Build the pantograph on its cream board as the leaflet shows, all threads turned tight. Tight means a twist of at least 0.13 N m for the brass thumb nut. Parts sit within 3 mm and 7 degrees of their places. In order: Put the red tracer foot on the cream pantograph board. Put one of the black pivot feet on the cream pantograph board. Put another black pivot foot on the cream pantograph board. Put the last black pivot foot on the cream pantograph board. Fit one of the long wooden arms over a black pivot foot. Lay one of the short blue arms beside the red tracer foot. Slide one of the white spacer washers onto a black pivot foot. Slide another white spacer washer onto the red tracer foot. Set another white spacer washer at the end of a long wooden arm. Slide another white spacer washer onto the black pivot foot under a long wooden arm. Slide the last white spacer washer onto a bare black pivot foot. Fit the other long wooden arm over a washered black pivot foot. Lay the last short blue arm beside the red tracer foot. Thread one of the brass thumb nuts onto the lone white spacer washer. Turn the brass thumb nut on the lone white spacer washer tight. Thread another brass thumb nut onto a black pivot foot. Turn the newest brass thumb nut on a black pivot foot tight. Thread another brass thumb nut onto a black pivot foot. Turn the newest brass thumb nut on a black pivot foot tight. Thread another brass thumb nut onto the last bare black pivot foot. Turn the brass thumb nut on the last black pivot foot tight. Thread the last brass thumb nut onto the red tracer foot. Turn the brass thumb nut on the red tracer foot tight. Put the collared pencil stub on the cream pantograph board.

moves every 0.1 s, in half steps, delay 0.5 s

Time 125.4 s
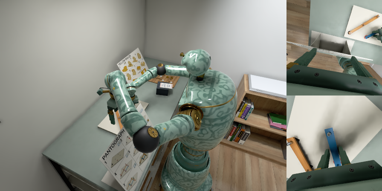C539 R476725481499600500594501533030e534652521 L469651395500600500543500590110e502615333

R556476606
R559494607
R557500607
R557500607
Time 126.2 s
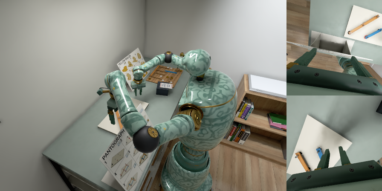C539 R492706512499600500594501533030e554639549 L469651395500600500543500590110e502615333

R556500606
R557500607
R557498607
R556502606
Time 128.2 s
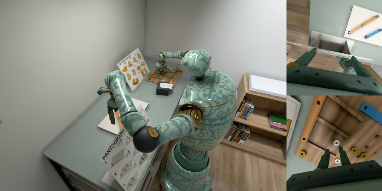C539 R549725619501600500594499533030e597649569 L469651395500600500543500590110e502615333

R499504498500498500500
R499512498
R499524498
R500530500
R500526500
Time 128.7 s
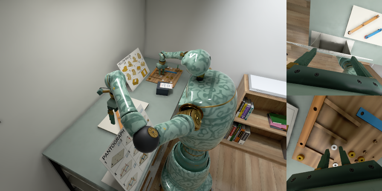C539 R550725621501600501594499533030e596649569 L469651395500600500543500590110e502615333

R500518500
hold
hold
R502500499500500500470
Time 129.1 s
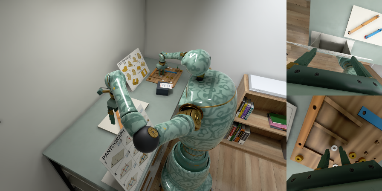C539 R549729621501600501594499534030e595652568 L469651395500600500543500590110e502615333

hold
hold
hold
hold
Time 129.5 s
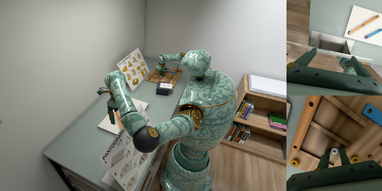C539 R549732621501600501594499534030e594653568 L469651395500600500543500590110e502615333

hold
R496484495
R492466488
R480436467
R466418442
R452424419499500503500
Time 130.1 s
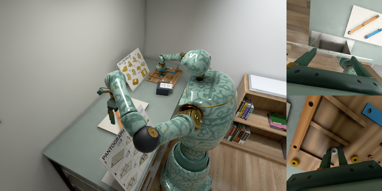C539 R550732621501600501594499534021e594653568 L469651395500600500543500590110e502615333

R442446403
R438470396e499480498
R435488393497500503500e480484498
R436498391e476494498
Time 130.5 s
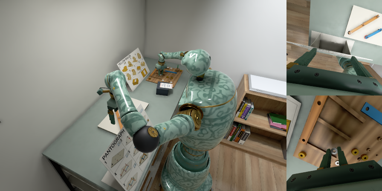C539 R545721614500600501594499534021e599646569 L469651395500600500543500590110e502615333

R437500393e467500496
R437500393499500503500e460498494
R435498393
R435498395497500503500
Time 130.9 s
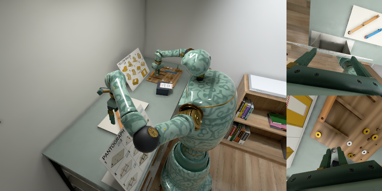C539 R532713593499600501594501534021e600642569 L469651395500600500543500590110e502615333

R435500393
R435500395497500503500
R437498394499498504500
R437498394499498504500
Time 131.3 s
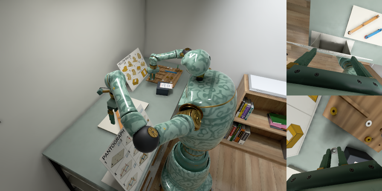C539 R519713571497600500594503534021e591641568 L469651395500600500543500590110e502615333

R437500394
R437500393499500503500
R437500394497500503500e425502451
R435498395497500505500
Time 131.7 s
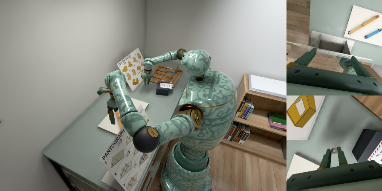C539 R505713549495600498594505534021e577642564 L469651395500600500543500590110e501615333

R435498395
R435498395499500504500
R438500398
R447506410
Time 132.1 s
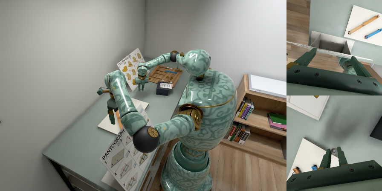C539 R492714526493600498594507534021e561643555 L469651395500600500543500590110e502615333

R456512426499500503500
R472520455
R486524477
R496516493
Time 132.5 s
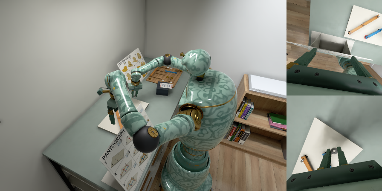C539 R478714505491600497594509534021e546644541 L469651395500600500543500590110e502615333

hold
R503500501
hold
hold
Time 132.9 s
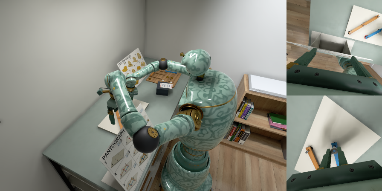C539 R471717494490599497593510534021e539648531 L469651395500600500543500590110e502615333

hold
R501506502501500502500
R501512502
R501514502
R500510500
R502510499
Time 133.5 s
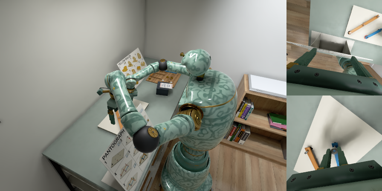C539 R471718493490599496593511534021e539648530 L469651395500600500543500590110e502615333

R504510499500502500500
R504510501
R503508501
R500506500
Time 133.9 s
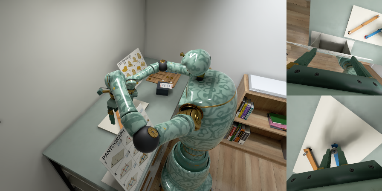C539 R471721494489599497593511534021e539650530 L469651395500600500543500590110e502615333

R500504500
hold
hold
hold
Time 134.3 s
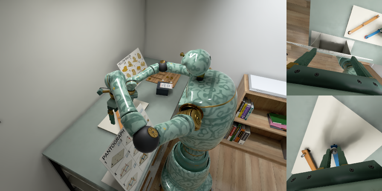C539 R472723494489599497594511533021e539651531 L469651395500600500543500590110e502615333

R500506500504500488500
R500510500508500478510
R499506498505500484509
R499500498503500495500
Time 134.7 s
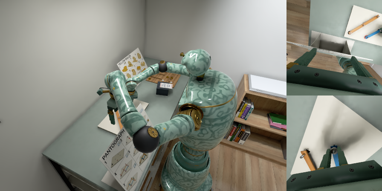C539 R472724494489599497594511533021e539652530 L469651395500600500543500590110e502615333

hold
R503496501
R502484499
R501466502
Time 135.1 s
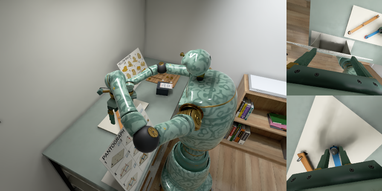C539 R471726494500600500594501533030e535652524 L469651395500600500543500590110e502615333

R506434506500498500500
R513408515500496500500
R525392532500492500500
R540390550500490500500
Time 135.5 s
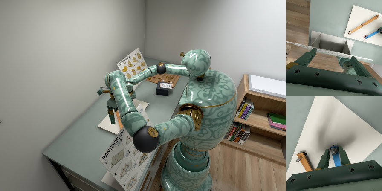C539 R472724494499600501594500533030e535651524 L469651395500600500543500590110e502615333

R551394565499486498500
R556398572499484498500
R556400572499484498500
R558400571499486498500
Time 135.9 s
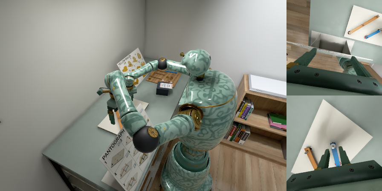C539 R474707497499600501593501536030e538640530 L469651395500600500543500590110e502615333

R558400573499486498500
R559402575499484498500
R560406577502482499500
R563414580502482499500
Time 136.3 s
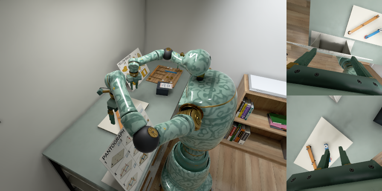C539 R484686511499600500589501546030e550626543 L469651395500600500543500590110e502615333

R565442581501482497500
R567472585499482498500
R565510588499482498500
R565538586499482498500
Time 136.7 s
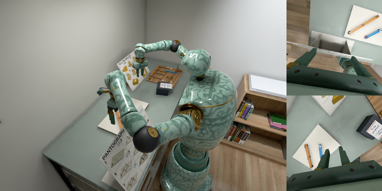C539 R496665527499600501583501555030e565615551 L469651395500600500543500590110e502615333

R564566584502482499500
R562584578502484499500
R559592575502484499500
R558594573500484500500
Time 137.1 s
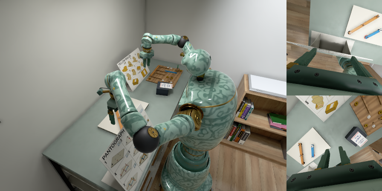C539 R509659545499600500575500566030e581613558 L469651395500600500543500590110e502615333

R558594573500486500500
R559598575500486500500
R556596574502484499500
R556594572502484499500
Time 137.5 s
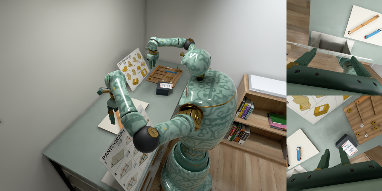C539 R522675561500600501567500575030e595623565 L469651395500600500543500590110e502615333

R556594574500484500500
R558594573500484500500
R556590572502486499500
R552584567503486501500
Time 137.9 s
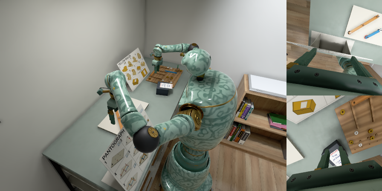C539 R535696577500600500558500582030e607633569 L469651395500600500543500590110e502615333

R538562551501490502500e504514501
R526538533500494500500
R512514517
R504504505
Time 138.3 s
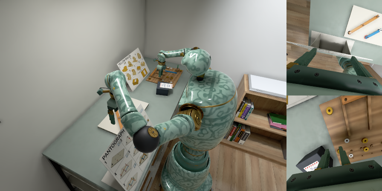C539 R547716592501600500548500588030e613641569 L469651395500600500543500590110e502615333

hold
hold
R499504498
R499512498501498502500
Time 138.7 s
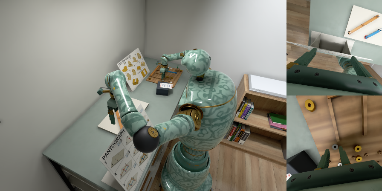C539 R553725600501600500543500590030e613643569 L469651395500600500543500590110e502615333

R499524498
R499530498
R499526498
R502518499
hold
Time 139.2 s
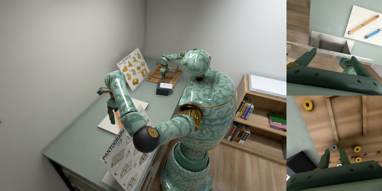C539 R553726600500600500543499590030e613644569 L469651395500600500543500590110e502615333

R502502499
hold
R500500500500500500470
hold
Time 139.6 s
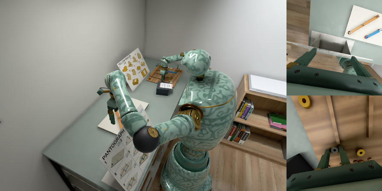C539 R552731600500600500542500591030e611645569 L469651395500600500543500590110e502615333

hold
hold
hold
hold
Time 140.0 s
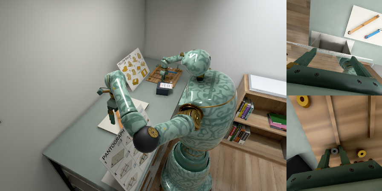C539 R553732600500600501542500591021e611646570 L469651395500600500543500590110e502615333

R498484494
R494464487
R482432466
R471408444
R463398428
R457398417497500499500
R454400414496500499500
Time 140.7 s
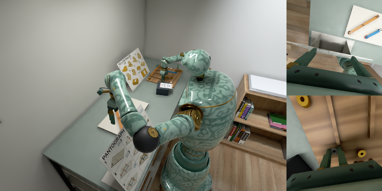C539 R552730599500600501542500591020e612645569 L469651395500600500543500590110e502615333

R452400413
R452398413496500501500
R454398412
R456402413
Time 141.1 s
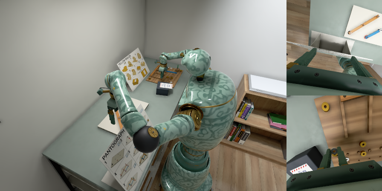C539 R546712588499600501542499591020e614640569 L469651395500600500543500590110e502615333

R454400412496500501500
R454400412
R454402412
R451412409496500501500
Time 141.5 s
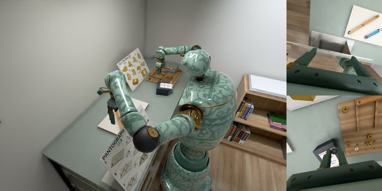C539 R536691570499600499543501590020e608632568 L469651395500600500543500590110e501615333

R449428405
R447458400
R447490398496500501500
R445528400
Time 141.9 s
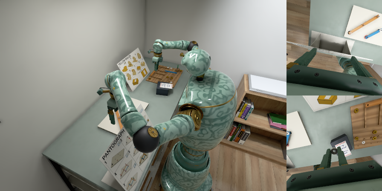C539 R526670552498600498543503590020e596621565 L469651395500600500543500590110e502615333

R446556402
R449580405497500503500
R451592409e428542474
R452598413497500503500e428546467
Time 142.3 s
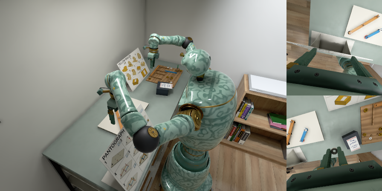C539 R515658531498600497543504590020e581614559 L469651395500600500543500590110e502615333

R454598414
R454600414497500503500
R454600412497498503500
R452600413
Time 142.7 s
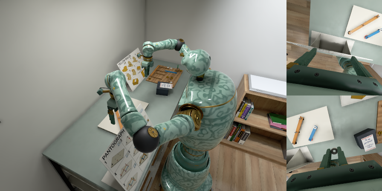C539 R504670511497600495543506590020e564621553 L469651395500600500543500590110e501615333

R452598415497500503500
R455596416
R457588422497500503500
R466570437
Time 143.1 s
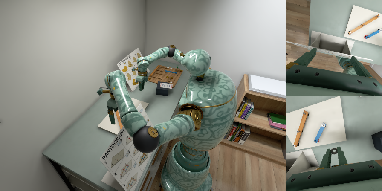C539 R494690492496600493543508590020e549632543 L469651395500600500543500590110e502615333

R478544461
R490522482
R497508497
hold
